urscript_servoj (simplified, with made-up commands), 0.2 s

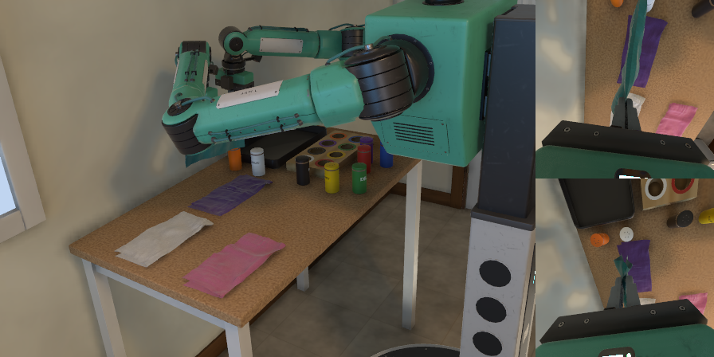R joints 76 19 -71 75 69 -97 -38, 703 -80 245, 8 0 -100, -100 0 -8, 7. L joints 74 19 -69 77 67 -99 -37, 700 85 244, 9 1 -100, -100 -1 -9, 2. Torso joints 725. Base. Camera -359 1152 779, 56 -71 -43, -81 -58 -8
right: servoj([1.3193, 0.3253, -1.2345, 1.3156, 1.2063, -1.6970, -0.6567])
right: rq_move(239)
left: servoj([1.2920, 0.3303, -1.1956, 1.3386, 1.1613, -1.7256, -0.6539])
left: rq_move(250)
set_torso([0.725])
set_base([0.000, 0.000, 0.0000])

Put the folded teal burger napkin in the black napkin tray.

right: servoj([1.3447, 0.2778, -1.2350, 1.1862, 1.1960, -1.6736, -0.7319])
right: rq_move(245)
left: servoj([1.3285, 0.2875, -1.2146, 1.2110, 1.1644, -1.6894, -0.7234])
left: rq_move(255)
set_base([0.000, 0.000, -0.0002])
